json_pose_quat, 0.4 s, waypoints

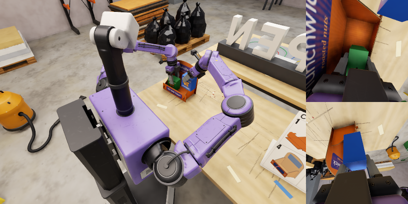R 518 144 194, -6 56 -83, -100 -10 0, 51. L 532 280 83, 3 -20 -98, -98 -18 0, 51. Base. Camera -74 -403 790, 37 60 -71, 82 -57 -5
{"right": {"position": [0.518, 0.144, 0.194], "rotation": [0.197, -0.707, 0.643, 0.219], "gripper": 0.051}, "left": {"position": [0.532, 0.280, 0.083], "rotation": [0.066, 0.765, -0.636, 0.077], "gripper": 0.051}, "base": [0.000, 0.000, 0.000]}

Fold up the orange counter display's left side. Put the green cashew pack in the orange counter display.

{"right": {"position": [0.518, 0.144, 0.195], "gripper": 0.041}, "left": {"position": [0.532, 0.280, 0.069], "rotation": [0.065, 0.766, -0.635, 0.079], "gripper": 0.064}}
